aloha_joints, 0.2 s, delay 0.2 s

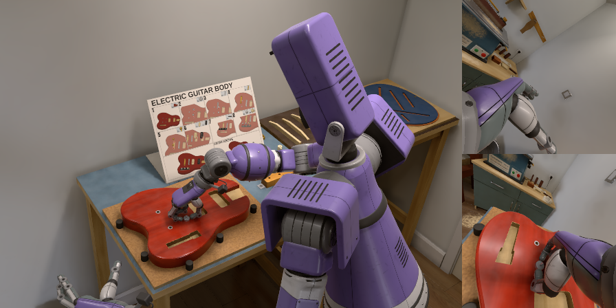R joints 55 29 -51 97 43 -65 7, 497 -48 54, -4 -2 -100, 74 67 -4, 11, tips 17 29 106, 18 65 108, 7 45 69, -10 41 62. L joints 6 26 49 115 83 -51 55, 430 432 309, 72 -70 0, -69 -71 12, 96, tips 15 12 123, 21 -106 124, 4 -106 125, -13 -107 122. Torso joints 489. Base. Camera -164 978 1181, 37 -73 -58, -88 -48 5
[0.099, 0.460, 0.847, 2.010, 1.451, -0.884, 0.954, 1.00, 0.015, 0.012, 0.123, 0.021, -0.106, 0.124, 0.004, -0.106, 0.125, -0.013, -0.107, 0.122, 0.964, 0.505, -0.887, 1.692, 0.747, -1.136, 0.118, 0.11, 0.017, 0.029, 0.106, 0.018, 0.065, 0.108, 0.007, 0.045, 0.069, -0.010, 0.041, 0.062, 0.489, 0.000, 0.000, 0.000]

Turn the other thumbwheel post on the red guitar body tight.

[0.100, 0.460, 0.847, 2.009, 1.452, -0.884, 0.953, 1.00, 0.015, 0.012, 0.123, 0.021, -0.106, 0.124, 0.004, -0.106, 0.125, -0.013, -0.107, 0.122, 1.167, 0.435, -0.959, 1.291, 1.425, -1.253, -0.981, 0.11, 0.017, 0.029, 0.106, 0.018, 0.065, 0.108, 0.007, 0.044, 0.073, -0.010, 0.040, 0.065, 0.489, 0.000, 0.000, 0.000]
